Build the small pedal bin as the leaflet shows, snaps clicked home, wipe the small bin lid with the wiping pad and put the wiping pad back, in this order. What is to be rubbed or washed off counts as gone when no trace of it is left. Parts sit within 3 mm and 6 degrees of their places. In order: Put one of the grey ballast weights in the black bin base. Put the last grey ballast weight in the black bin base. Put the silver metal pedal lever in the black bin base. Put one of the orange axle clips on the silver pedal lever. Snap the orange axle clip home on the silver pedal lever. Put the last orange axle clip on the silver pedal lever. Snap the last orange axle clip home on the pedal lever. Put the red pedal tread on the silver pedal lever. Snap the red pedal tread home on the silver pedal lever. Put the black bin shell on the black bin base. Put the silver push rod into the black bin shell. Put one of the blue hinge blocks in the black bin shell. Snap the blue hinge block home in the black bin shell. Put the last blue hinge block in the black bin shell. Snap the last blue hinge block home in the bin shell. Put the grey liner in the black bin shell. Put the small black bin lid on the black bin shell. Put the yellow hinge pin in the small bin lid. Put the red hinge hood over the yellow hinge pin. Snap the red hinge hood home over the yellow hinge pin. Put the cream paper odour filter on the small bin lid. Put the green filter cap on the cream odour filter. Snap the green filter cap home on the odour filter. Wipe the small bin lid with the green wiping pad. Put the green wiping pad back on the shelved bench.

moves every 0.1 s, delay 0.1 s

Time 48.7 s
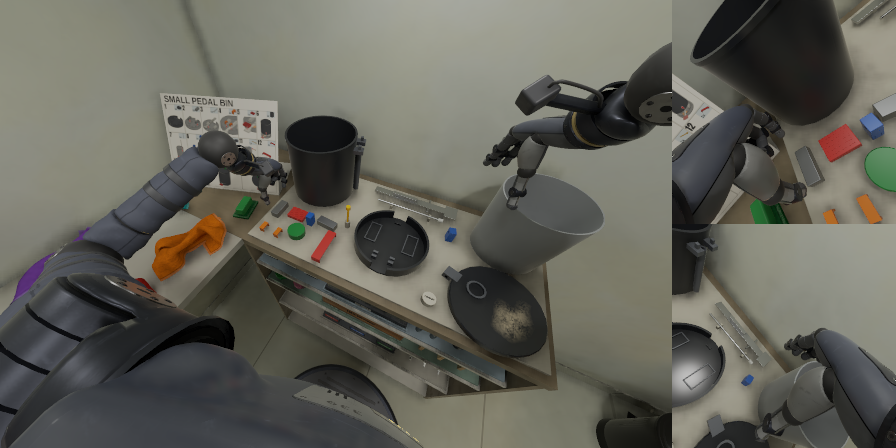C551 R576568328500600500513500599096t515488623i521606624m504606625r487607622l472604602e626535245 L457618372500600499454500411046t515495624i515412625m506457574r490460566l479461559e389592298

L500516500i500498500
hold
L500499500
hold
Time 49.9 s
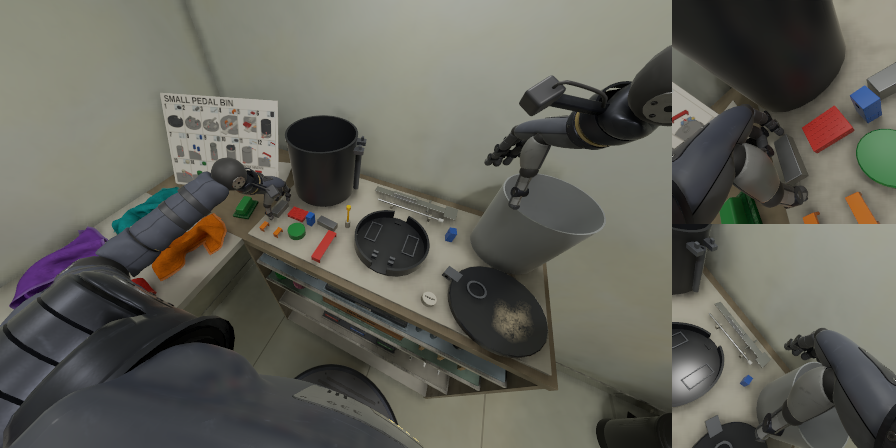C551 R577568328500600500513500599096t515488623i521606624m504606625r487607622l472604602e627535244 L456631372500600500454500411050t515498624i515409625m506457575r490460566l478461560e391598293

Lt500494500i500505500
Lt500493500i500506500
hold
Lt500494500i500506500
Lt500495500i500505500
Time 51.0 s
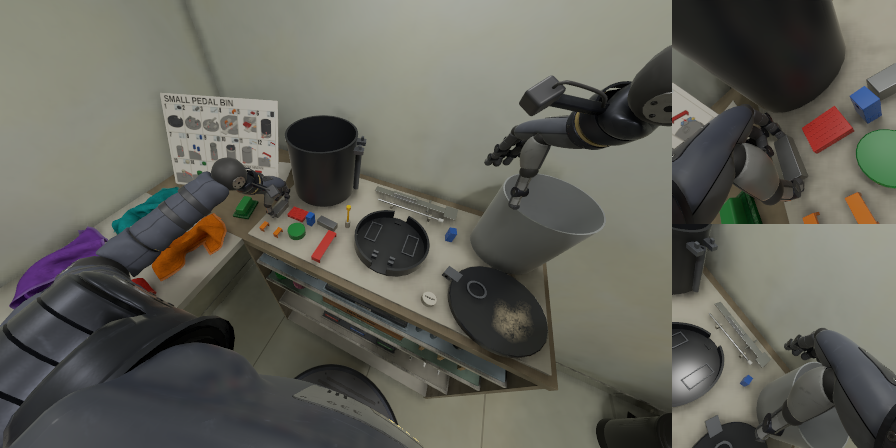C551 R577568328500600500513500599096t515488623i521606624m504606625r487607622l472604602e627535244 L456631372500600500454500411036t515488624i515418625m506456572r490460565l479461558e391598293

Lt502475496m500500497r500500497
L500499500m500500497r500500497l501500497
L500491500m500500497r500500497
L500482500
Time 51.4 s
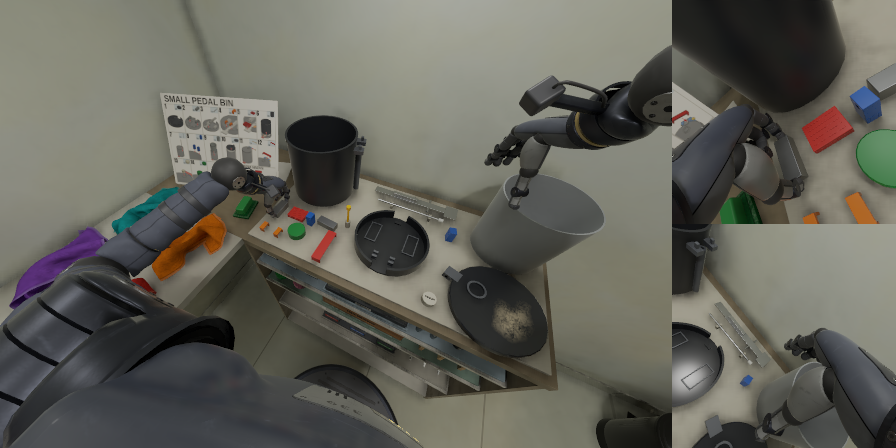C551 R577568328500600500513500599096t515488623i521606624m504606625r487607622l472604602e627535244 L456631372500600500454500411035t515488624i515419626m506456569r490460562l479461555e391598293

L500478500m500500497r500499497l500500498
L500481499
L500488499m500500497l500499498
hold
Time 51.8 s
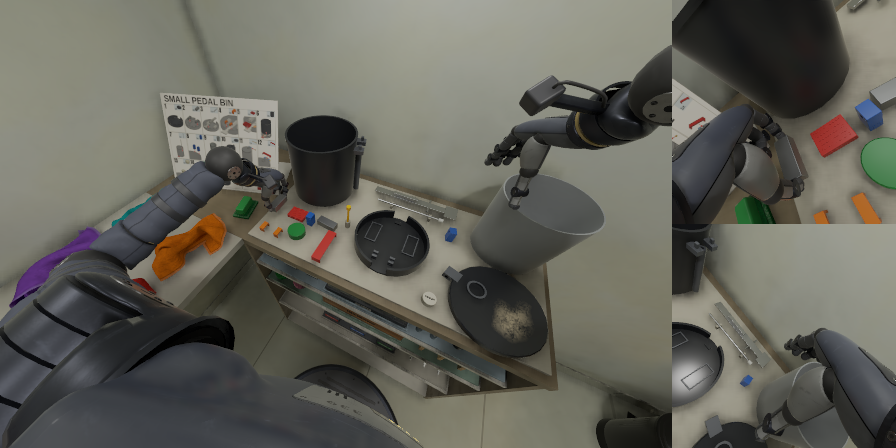C551 R577568328500600500513500599096t515488623i521606624m504606625r487607622l472604602e627535244 L456623372500600500454500411035t515488624i515419626m506456566r491460558l479461553e390595295

L500499500m500499498r499499498l500499499
hold
L501497499
L506489492500500501500m500499499r500498499l500499500
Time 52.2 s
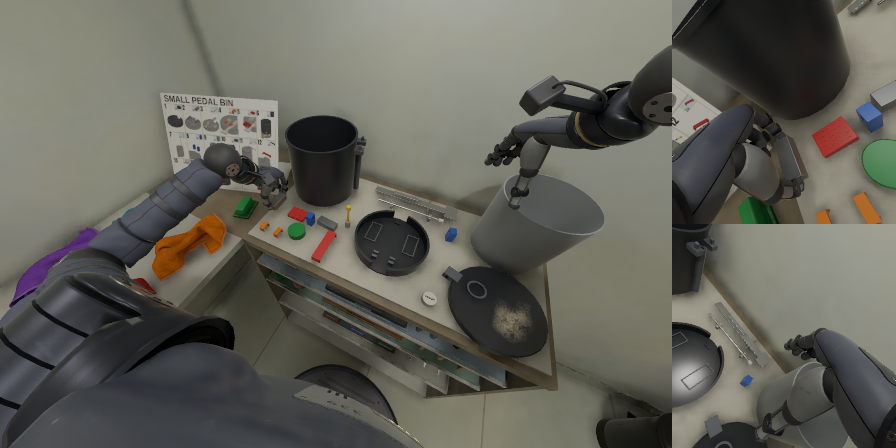C551 R577568328500600500513500599096t515488623i521606624m504606625r487607622l472604602e627535244 L456622372500600500454500411036t515488624i515419626m506456563r490459557l479460551e390595295

L512479484500500502500
L517470477500500503500
L521465473499500503500
L524465473499500503500
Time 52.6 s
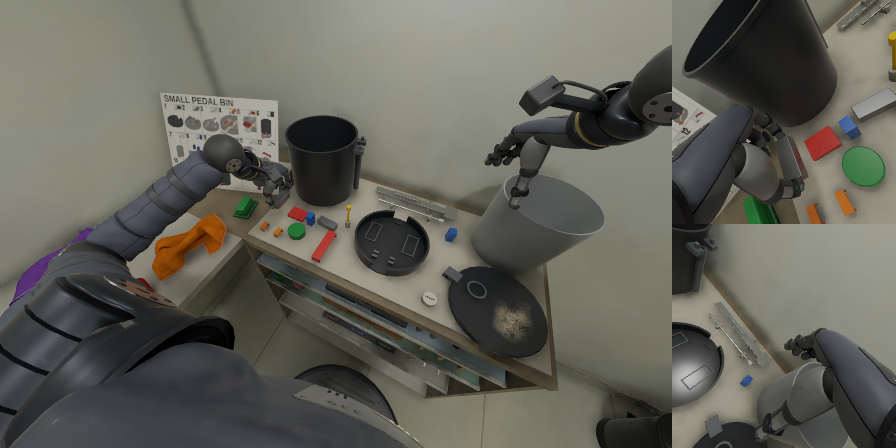C551 R577568328500600500513500599096t515488623i521606624m504606625r487607622l472604602e627535244 L462612364497600500454498411036t515488624i515419626m506455562r490457556l478459551e390592298

L527468474499500503500
L535478477499499503500
L544489480499499503500e541507535
L548495483499500503500e541499535
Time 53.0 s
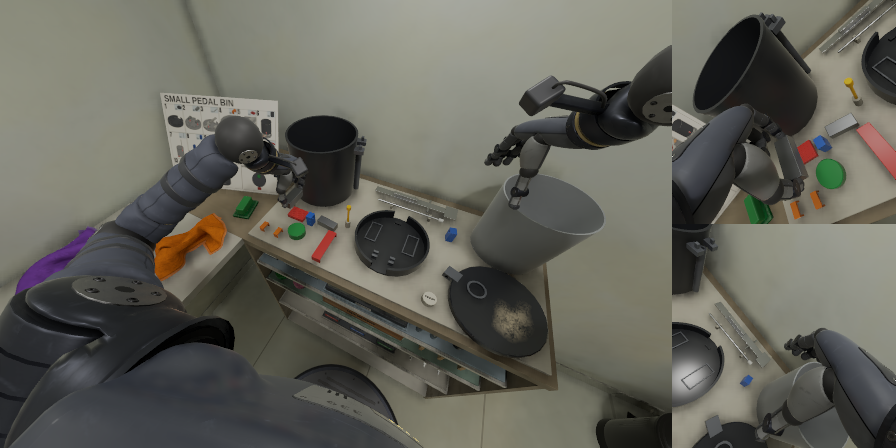C551 R577568328500600500513500599096t515488623i521606624m504606625r487607622l472604602e627535244 L476601353492600499455495411036t515488624i515419626m506455562r490457556l478459551e399592310

L549498485499500503500e539488535
L548500486499500503500e540484533
L548501487499500503500e542482530
L547508491499500503500e540481525
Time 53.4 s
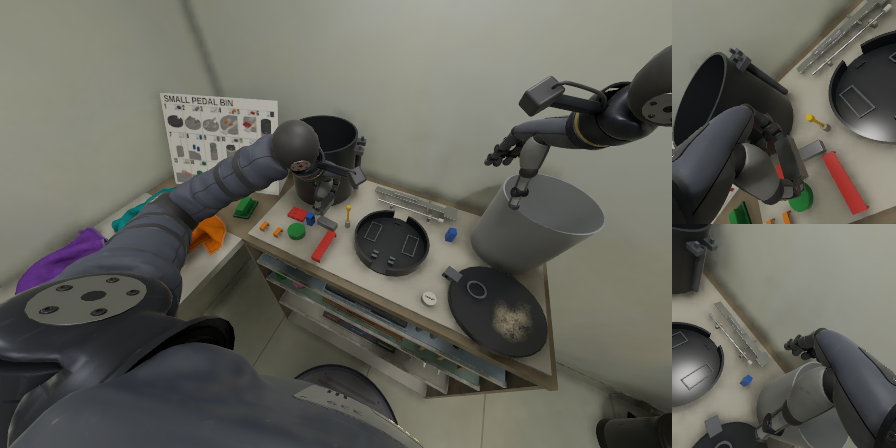C551 R577568328500600500513500599096t515488623i521606624m504606625r487607622l472604602e627535244 L497601346487599497455492411036t515488624i515419626m506455562r490457556l478459551e418588325

L546516497499500503500e537481520
L542524503499500503500e535491513
L539529507500500502500e534503506
L538532508500500502500
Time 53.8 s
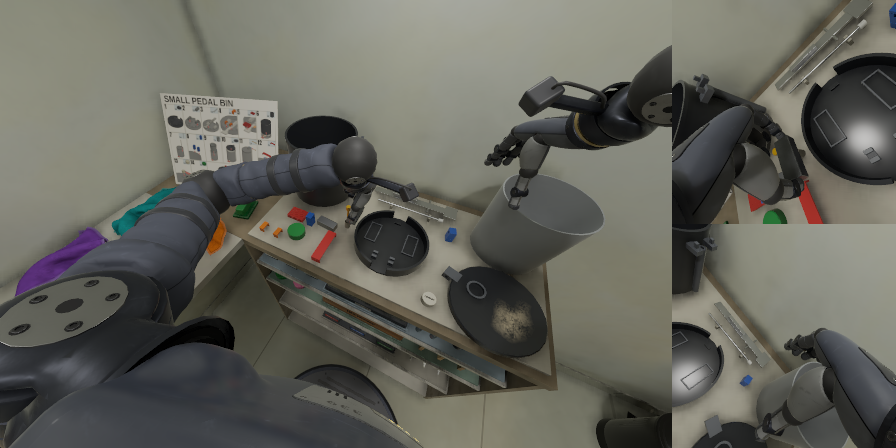C551 R576568328500600500513500599096t515488623i521606624m504606625r487607622l472604602e627535244 L516610346481598496456488411036t515488624i515419626m506455562r490457556l478459551e435581334

L535531508499500502500
L524529505
L512525502500500500500
L503515501
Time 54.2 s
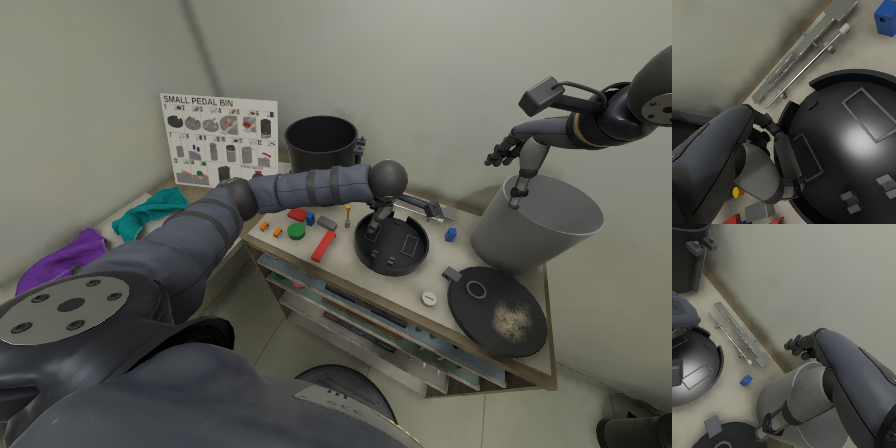C551 R576569328500600500513500599096t515488623i521606624m504606625r487607622l472604602e626535244 L529623349479598495457486411036t515488624i515419626m506455562r490457556l478459551e448586334

R499499499 Lt503475496l500499500
hold
hold
L501503499500500501500
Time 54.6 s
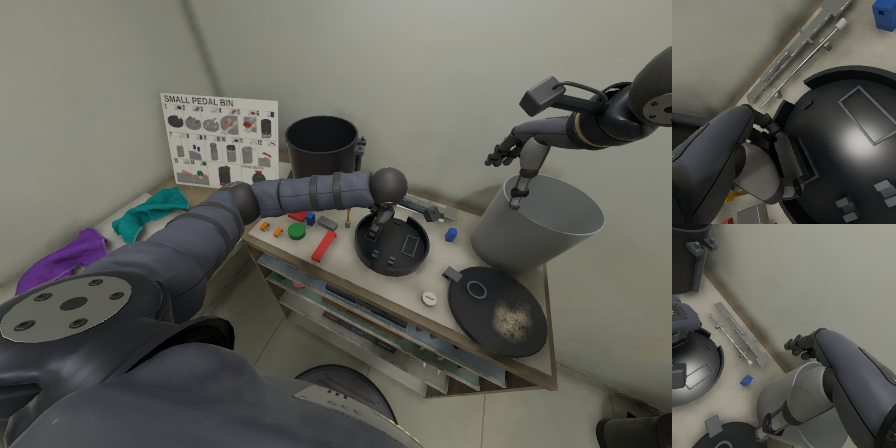C551 R577568328500600500513500599096t515488623i521606624m504606625r487607622l472604602e627535244 L530625349479598495457486411036t516488624i515419626m506455562r490457556l478458551e449588333

L502507498
L503505499501500501500
L503501501501500500500
L500501501501500494500
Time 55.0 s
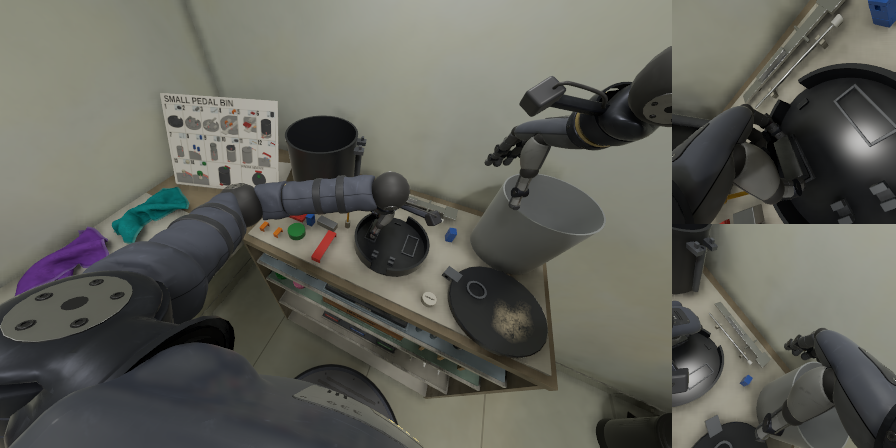C551 R577568328500600500513500599096t515488623i521606624m504606625r487607622l472604602e627535244 L530628349478597496457487411036t516488624i515419625m506455562r490457556l478458551e450589332

L497502499501501489500
L495502499502501487500
L495502499502501488500
L497502499501500491500
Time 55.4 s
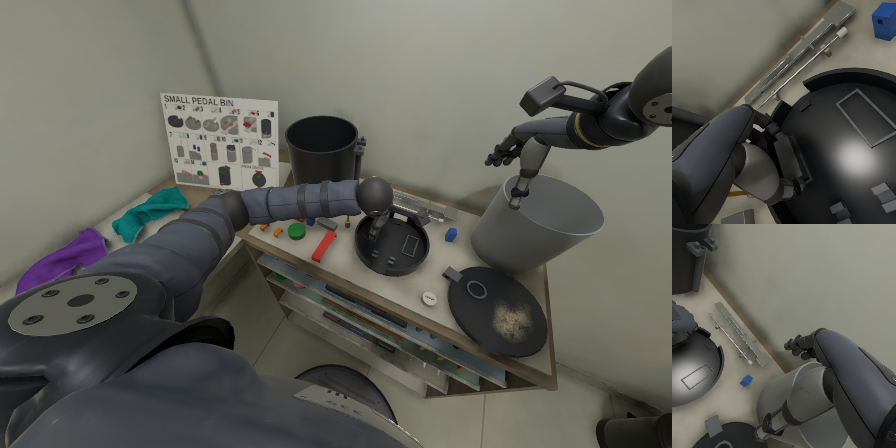C551 R577568328500600500513500599096t515488623i521606624m504606625r487607622l472604602e627535244 L530629349493600498455495411036t515488624i515419625m506455562r490457556l478458551e443591331

L498502499501500494500
L498501499
L499500499500500499500
hold
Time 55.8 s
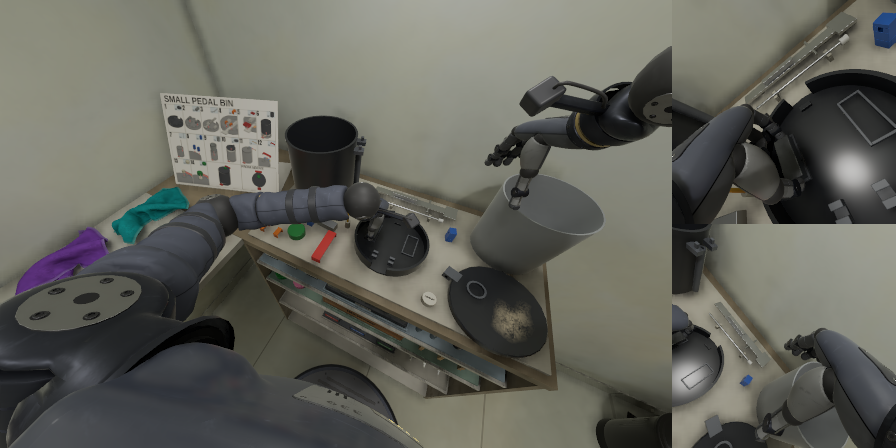C551 R577568328500600500513500599096t515488623i521606624m504606625r487607622l472604602e627535244 L529630349500600499454500411036t516488624i515419625m506455562r490457556l478458551e437593329

hold
Lt501481498i501518498
Lt500494500i500506500
Lt500501500i500499500
L500500500t500502500i500498500
Lt501503500i501497500
Lt500504500i500496500
R500500500 Lt500507500i500494500m500501505r500502503l501502502
Lt500505500i500496500m500502507r500503504l500501503
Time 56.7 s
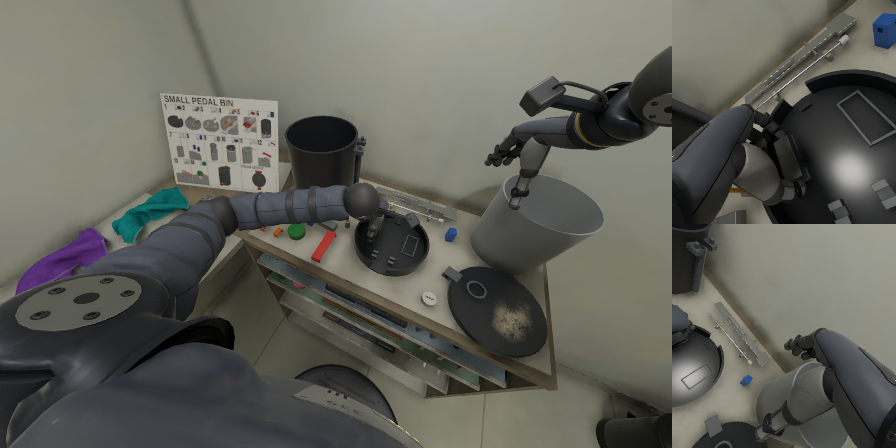C551 R577568328500600500513500599096t515488623i521606624m504606625r487607622l472604602e627535244 L529630349501600499454500411043t516492625i515414626m506455562r490457556l478458551e437594329

Lm500501508r500501505l500501504
Lm500501507r500501503l500501503
Lt500499500m500500505r500500502l501502504
Lr500500502
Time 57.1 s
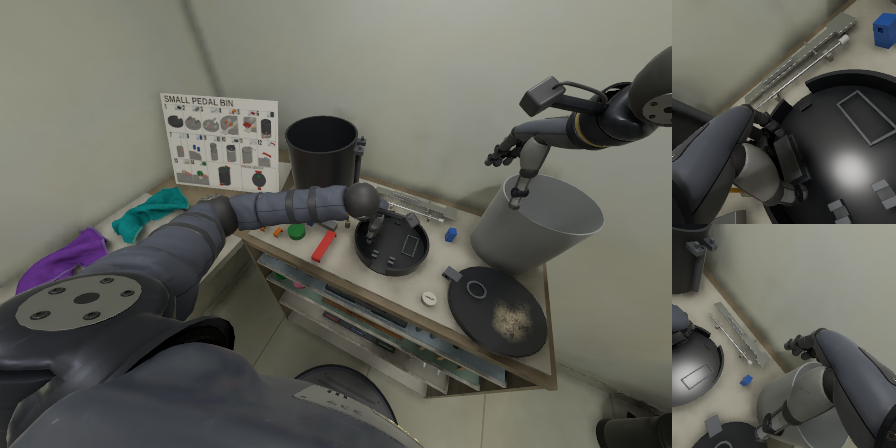C551 R577568328500600500513500599096t515488623i521606624m504606625r487607622l472604602e627535244 L529630349501600499454500411048t516497625i515411626m506457572r490459561l478460555e437594329

L500498500r500500502l501501503
L498488500r500500502e498492504
L493479501r500500502
L478479505500502500500r500500502l500500501
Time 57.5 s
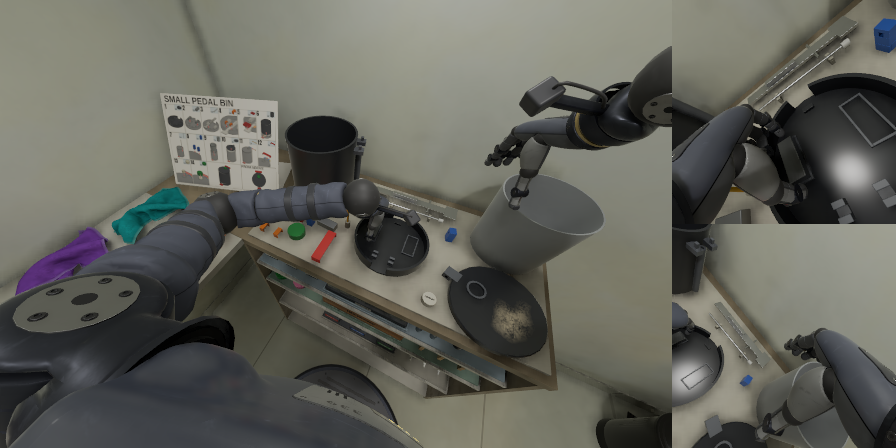C551 R577568328500600500513500599096t515488623i521606624m504606625r487607622l472604602e627535244 L528626349501600499454500411047t516496625i515411626m506456574r490459564l479461559e436592329

L463485508500504500500t500497500i500503500r500500502
L454489510500504500500t500489500i500511500
L452493510500504501500
L453497510500505501500t500490500i500511500
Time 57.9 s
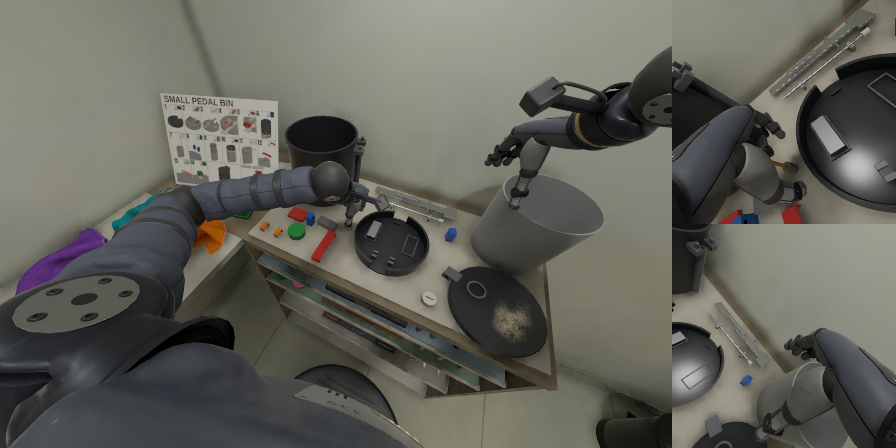C551 R577568328500600500513500599096t515488623i521606624m504606625r487607622l472604602e627535244 L512620352500600500450500414038t516490625i515417626m506457574r490460566l479461559e422586328

L456501509500505500500t500492500i500505500m500500501e454480480
L468509507t499498500i499505500e469485484
L483516504500501500500t499498500
L493512502i500503499
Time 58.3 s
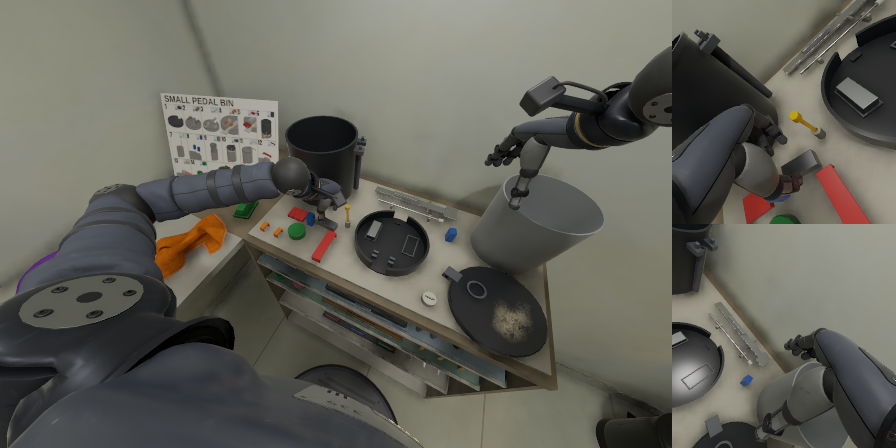C551 R577568328500600500513500599096t515488623i521606624m504606625r487607622l472604602e627535244 L496622356500600500445500416026t515482625i515425626m506457574r490460566l479461559e403579320

Lt500492498i501509498m500500498r500500499l500499499
Lt500498500i501500500m500499500r500500501l500499500
L501500499i500498501m500500501
L500502499m500500501r500500501
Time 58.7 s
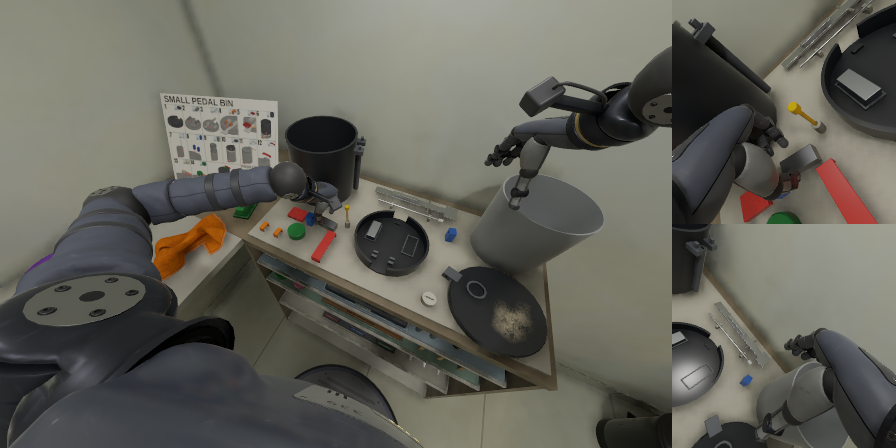C551 R577568328500600500513500599096t515488623i521606624m504606625r487607622l472604602e627535244 L494624356500600500445500417020t515478624i516430625m506456573r490460566l478461559e401579319

L500510500
L500518500
L501518500
L500513500
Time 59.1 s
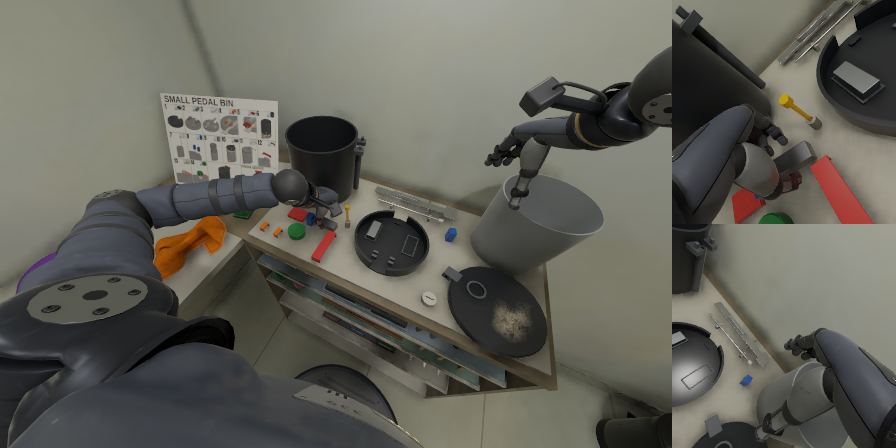C551 R577568328500600500513500599096t515488623i521606624m504606625r487607622l472604602e627535244 L494630356500600500445500417023t515480625i515426626m506457574r490460566l478460559e401581318

L500506500
hold
hold
Lt501493500i500507500
hold
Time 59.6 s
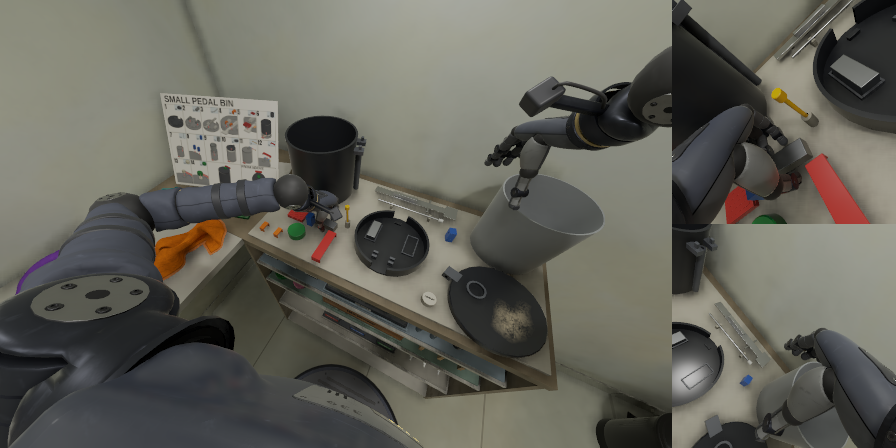C551 R577568328500600500513500599096t515488623i521606624m504606625r487607622l472604602e627535244 L495632356500600500445500417023t515480625i515427626m506457574r490460566l478460559e402582318

Lt500494500i499507500
Lt500495500i500507500
Lt499495500i500507500
Lt500495500i501508500
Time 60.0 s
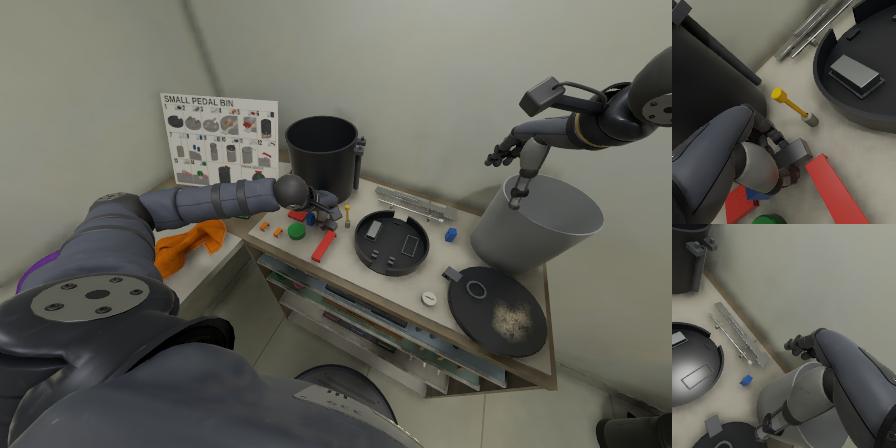C551 R577568328500600500513500599096t515488623i521606624m504606625r487607622l472604602e627535244 L495632356500600500445500417012t515473625i515435626m506457574r490460566l478460559e402582318

Lt500495498i501508497r500500499
Lt501486495i502515494m500500497r500500497l501500498
Lt503477492i504522491
Lt503475491i504522491m500500497r500500497l501500497
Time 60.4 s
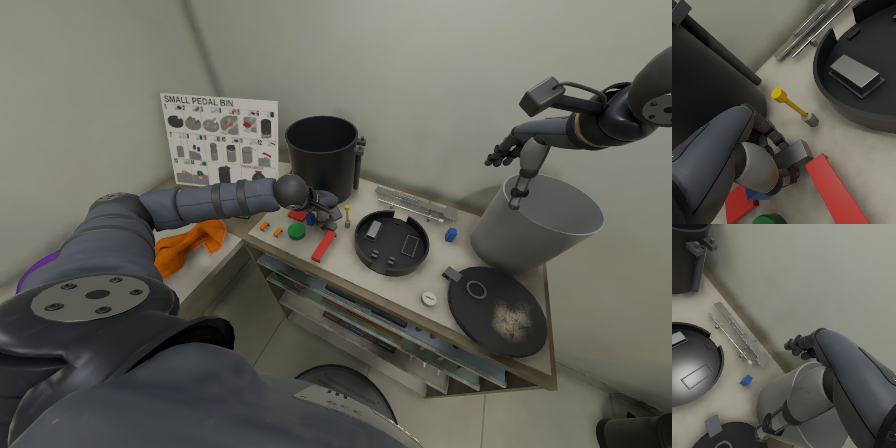C551 R577568328500600500513500599096t515488623i521606624m504606625r487607622l472604602e627535244 L494632356500600500445500417010t515472624i515438625m506456573r490460565l479460558e402582318

Lm500500497r500500497
Lt502476492m500500497r500500497l500500498
L500495500t502477492m500500497r500500497l500500498
L500486500m500500497r500500497l500500498
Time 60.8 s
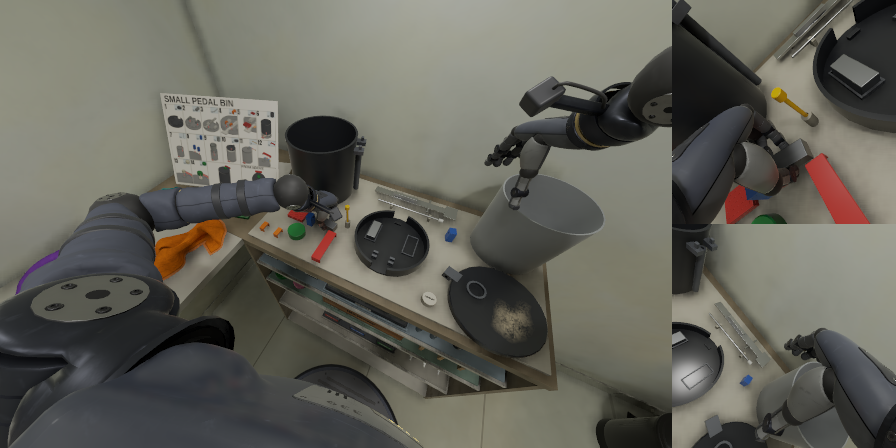C551 R577568328500600500513500599096t515488623i521606624m504606625r487607622l472604602e627535244 L494632356500600500445500417009t515471624i515438625m506456569r490460561l479460556e402582318

L500480500
L501478499m500500497r500499497l500499498
L500484499
L500492500t503477492m500500497l500499498
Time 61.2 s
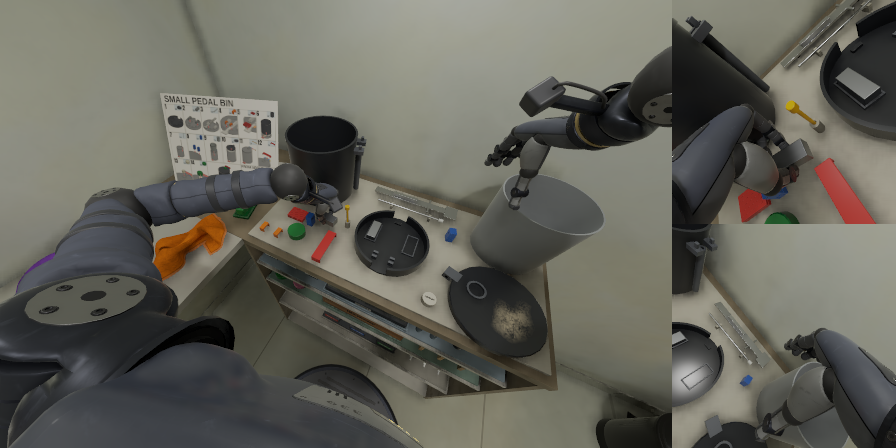C551 R577568328500600500513500599096t515488623i521606624m504606625r487607622l472604602e627535244 L495624356500600500445500417009t515471624i515437625m507456566r490459558l479460553e402580318

Lr499499498l500499498
hold
Lm500499498r499499499l500499499
L501498494501504500500
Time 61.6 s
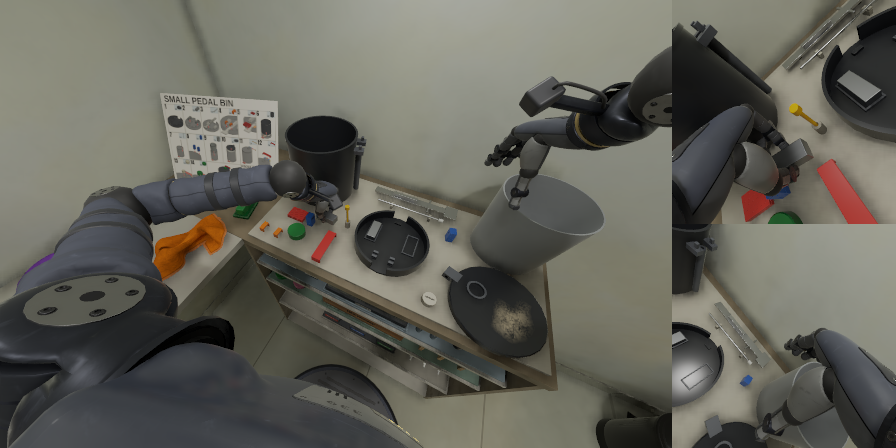C551 R577568328500600500513500599096t515488623i521606624m504606625r487607622l472604602e627535244 L495623356500600500445500417009t515471624i515437625m507456564r490458556l478459551e402579319

L501495484502509499500
L502493477502513498500
L505493475502517498500
L509494477502518498500
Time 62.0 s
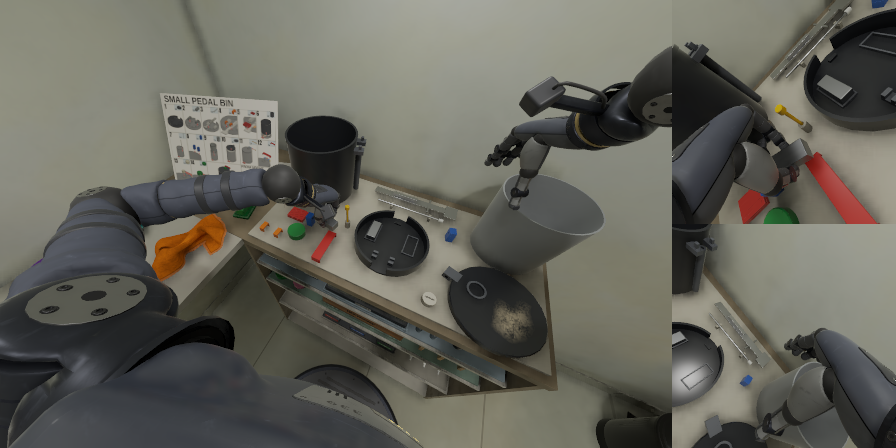C551 R577568328500600500513500599096t515488623i521606624m504606625r487607622l472604602e627535244 L496621348502600503430504429010t516471624i515437625m507455562r490458556l478458551e398577316

L513495479502518498500
L517496483502518498500
L520496486502518498500
L523497489502518498500
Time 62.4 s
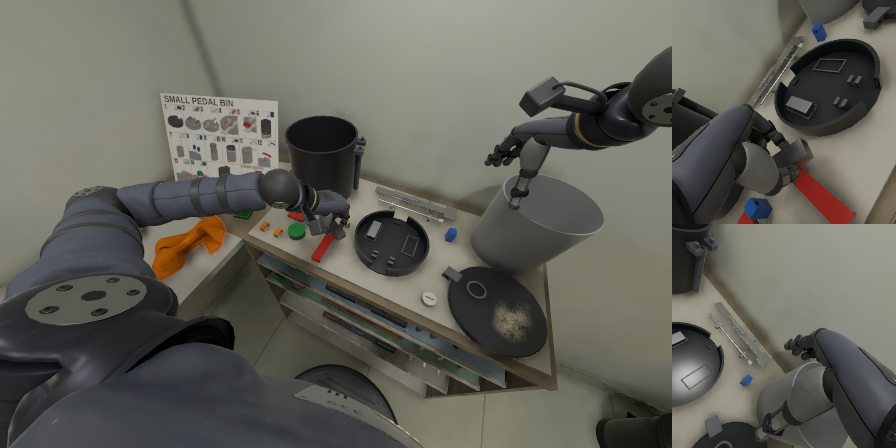C551 R577568328500600500513500599096t515488623i521606624m504606625r487607622l472604602e627535244 L502620341506600505415507448010t516471624i515437625m507455562r490458556l478458551e398577316

L527499492503518498500e517505512
L530500495503518498500e521506514
L532500497502518498500e524507515
L533500498502518498500
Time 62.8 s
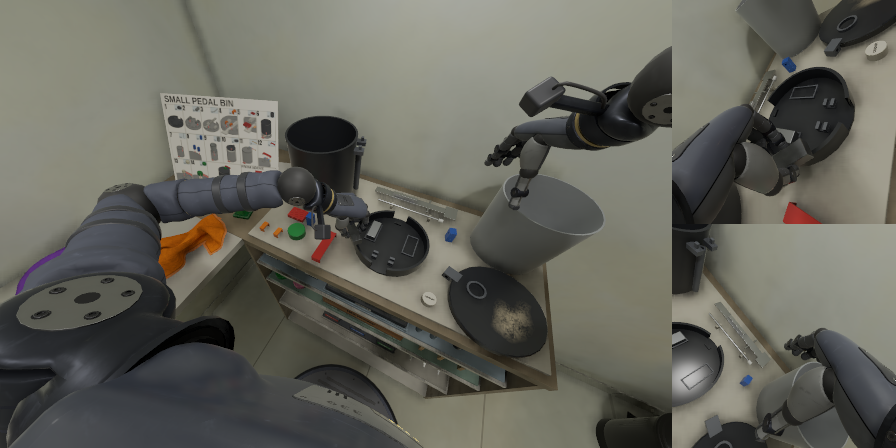C551 R577568328500600500513500599096t515488623i521606624m504606625r487607622l472604602e627535244 L514619338510599507404512474010t516471624i515438625m507455562r490458556l478458551e405579321

L533500498502518498500
L533500499502518497500
L533500499503518497500
L533500498503518498500
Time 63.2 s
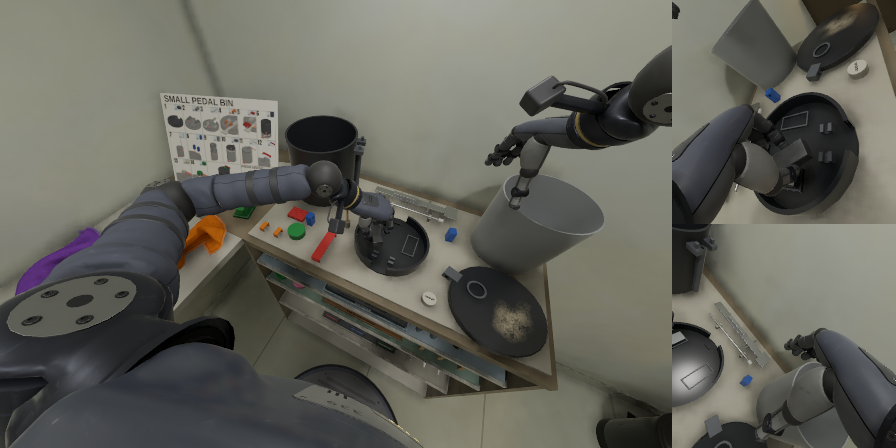C551 R577568328500600500513500599096t515488623i521606624m504606625r487607622l472604602e627535244 L531620337516599506401515506010t516471624i515438625m507455562r490458556l478458551e421583329

L533500498503518498500
L533501498503518498500
L533501498503518498500
L528506499502515498500
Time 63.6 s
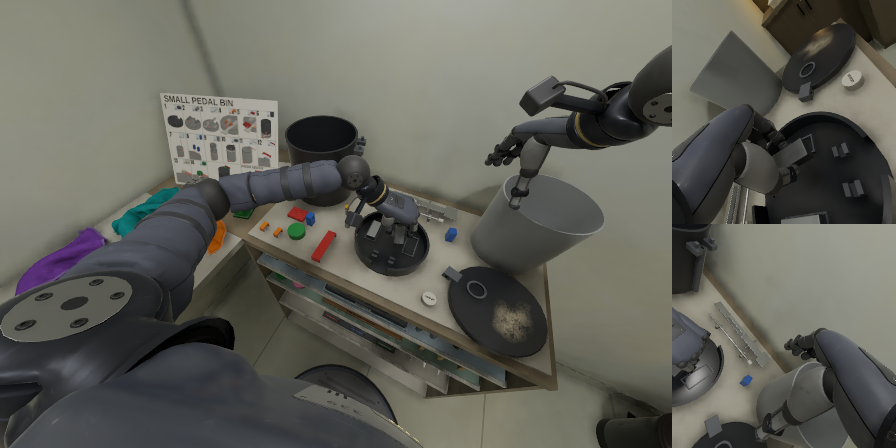C551 R577568328500600500513500599096t515488623i521606624m504606625r487607622l472604602e627535244 L547621336520598505407517533010t516471624i515438625m507455562r490458556l478458551e437585333

L519514499501511498500
L510514499501506499500
L504507500501502499500
hold
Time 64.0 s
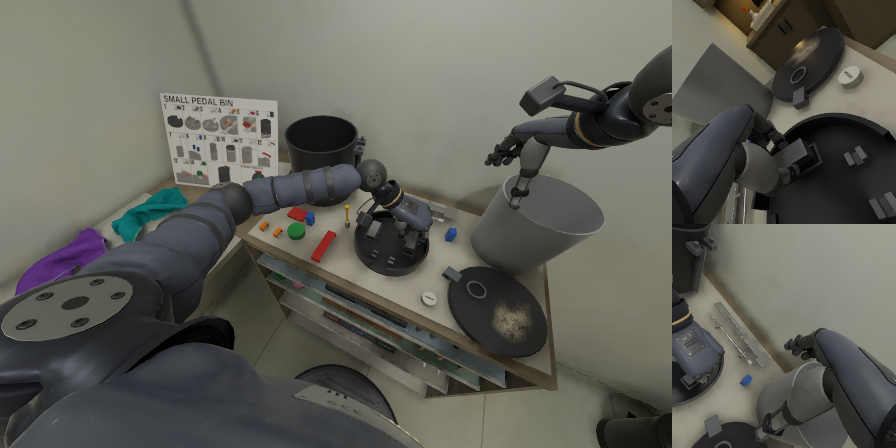C551 R577568328500600500513500599096t515488623i521606624m504606625r487607622l472604602e627535244 L552626336522597504412518543010t516471624i515438625m507455562r490458556l478458551e444588332

hold
hold
hold
L498504500500501500500
L498507501
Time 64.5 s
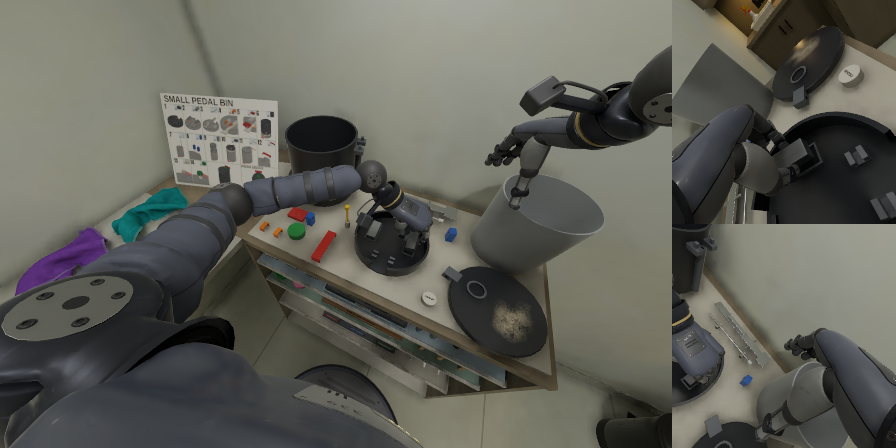C551 R577568328500600500513500599096t515488623i521606624m504606625r487607622l472604602e627535244 L552626336523597504412519544010t516471624i515438625m507455562r490458556l478458551e444588332

L497505500
L497501498499501501500
L499501499499501506500
L502502500498501511500
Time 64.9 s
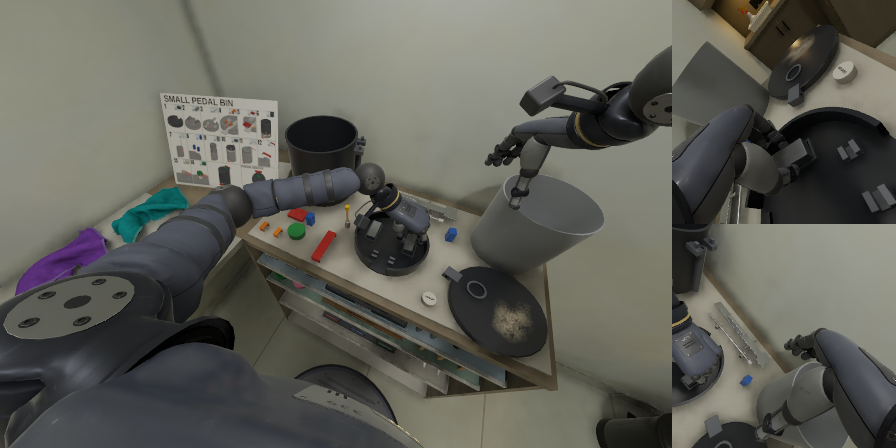C551 R577568328500600500513500599096t515488623i521606624m504606625r487607622l472604602e627535244 L551628336521598503412517545010t515471624i515437625m507455562r490458556l478458551e444589332

L504503500498500513500
L504503500498500513500e522486506
L503502500499501510500
L503501500500501506500
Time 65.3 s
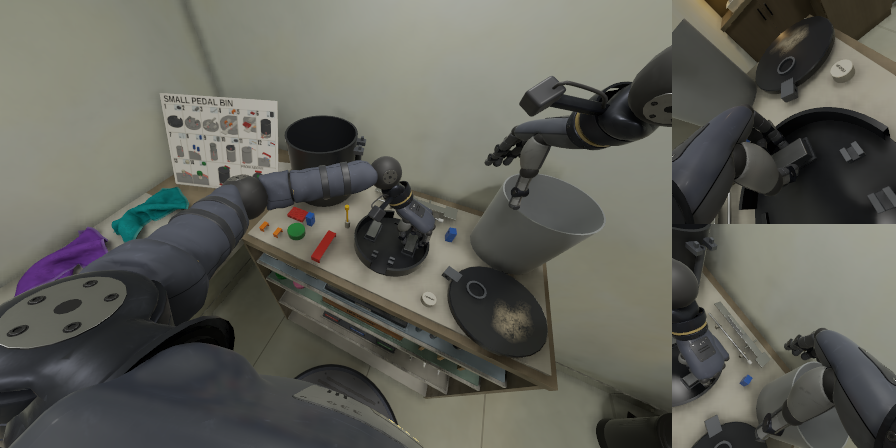C551 R577568328500600500513500599096t515488623i521606624m504606625r487607622l472604602e627535244 L552630336503600500411502545010t515471624i515437625m507455562r490458556l478458551e452585334

L501501500
hold
hold
hold
L500500500
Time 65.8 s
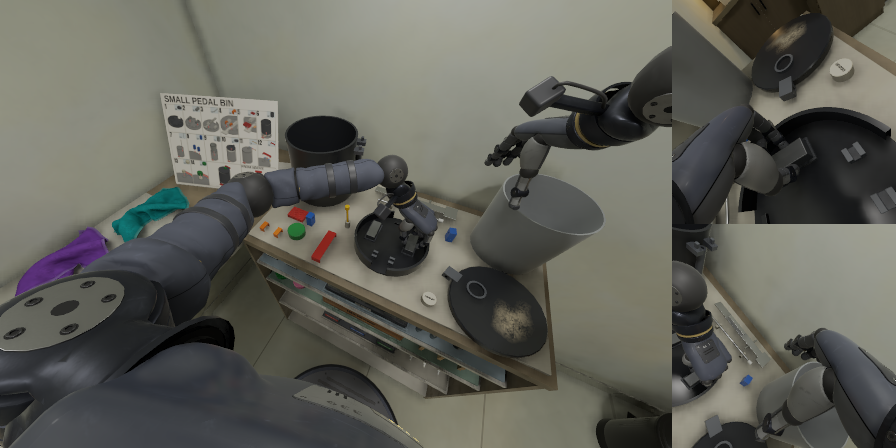C551 R577568328500600500513500599096t515488623i521606624m504606625r487607622l472604602e627535244 L553630336499600500411499546010t516471624i515437625m507455562r490458556l478458551e456583335

Lt502479493i504522492r500499500
Lt501490497i502511497
Lt500501500i499500500r500501500
Lt500502500i499498500r500501500
L500501500t500502500i499497500
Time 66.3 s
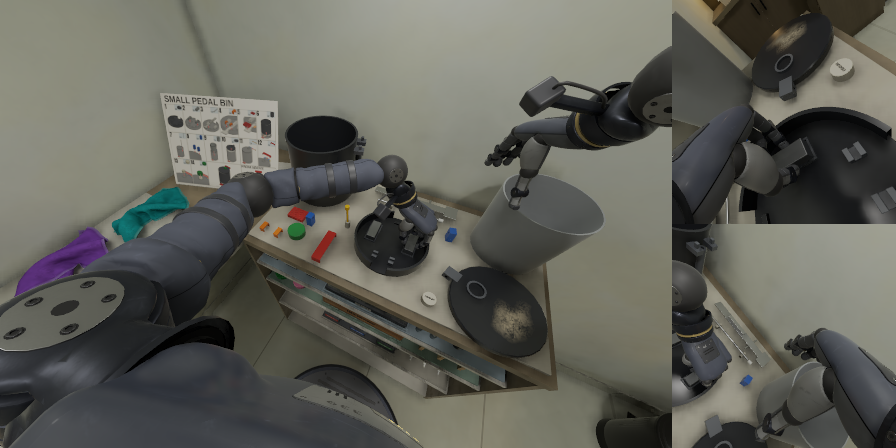C551 R577568328500600500513500599096t515488623i521606624m504606625r487607622l472604602e627535244 L553630336499600500411499546011t516472624i516437626m507455562r490458556l478458551e456583335

Lt500503500i500496500
Lt500505500i500493500m500501503r500501502l500501502
Li500492500m500501504r500501503l501502503
Lt500502500i500495500m500501506r500501507l501502506
